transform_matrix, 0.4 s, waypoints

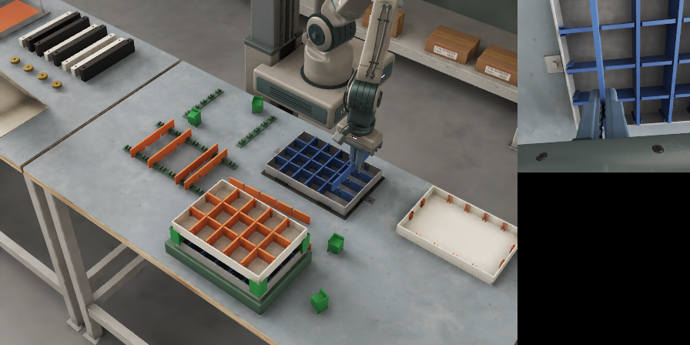R 358 -293 82, 0 0 -100, -100 -1 0, 3. Base. Camera 1010 -1481 1345, -46 55 -70, 77 63 0
matrix: 0.012 -1.000 0.004 0.358 -1.000 -0.012 0.000 -0.293 0.001 -0.004 -1.000 0.082; gripper: 0.003
base: 0.000 0.000 0.000

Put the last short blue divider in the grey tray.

matrix: 0.012 -1.000 0.004 0.358 -1.000 -0.012 0.000 -0.293 0.000 -0.004 -1.000 0.073; gripper: 0.000
